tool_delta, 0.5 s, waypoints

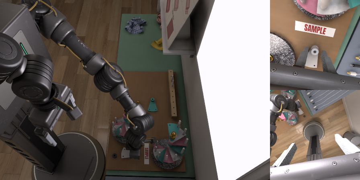R -210 565 278, 0 100 0, -29 0 -96, 110. L -5 1098 372, 0 100 0, -7 0 -100, 36. Base. Camera 1140, -1 82 57, 100 1 0

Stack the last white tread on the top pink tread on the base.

R499500500 L500500508500500500464 B500500501
